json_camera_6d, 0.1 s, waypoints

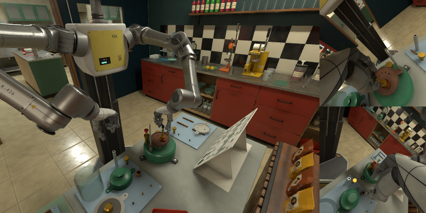R -213 111 620, 0 88 48, 47 -43 77, 21, tips 14 25 134, 16 77 136, 7 47 80, -11 43 71. L 20 105 821, -2 88 47, 78 31 -55, 26, tips 15 -29 134, 26 -72 135, 7 -72 136, -11 -43 71. Base. Camera 700, 0 -88 -48
{"right": {"position": [-0.213, 0.111, 0.620], "rotation": [-0.885, -0.222, 0.410, 0.466, -0.428, 0.774], "gripper": 0.021, "thumb": [0.014, 0.025, 0.134], "index": [0.016, 0.077, 0.136], "middle": [0.007, 0.047, 0.080], "ring": [-0.011, 0.043, 0.071]}, "left": {"position": [0.020, 0.105, 0.821], "rotation": [0.630, -0.359, 0.688, 0.776, 0.309, -0.550], "gripper": 0.026, "thumb": [0.015, -0.029, 0.134], "index": [0.026, -0.072, 0.135], "middle": [0.007, -0.072, 0.136], "ring": [-0.011, -0.043, 0.071]}, "base": [0.000, 0.000, 0.000]}

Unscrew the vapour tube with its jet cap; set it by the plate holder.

{"right": {"position": [-0.214, 0.111, 0.621], "rotation": [-0.882, -0.236, 0.407, 0.470, -0.425, 0.774], "gripper": 0.021, "thumb": [0.014, 0.025, 0.134], "index": [0.016, 0.077, 0.135], "middle": [0.007, 0.047, 0.080], "ring": [-0.011, 0.043, 0.071]}, "left": {"position": [0.018, 0.105, 0.820], "rotation": [0.911, -0.194, 0.365, 0.413, 0.441, -0.796], "gripper": 0.026, "thumb": [0.015, -0.029, 0.134], "index": [0.025, -0.072, 0.135], "middle": [0.007, -0.072, 0.136], "ring": [-0.011, -0.043, 0.072]}, "base": [0.000, 0.000, 0.000]}
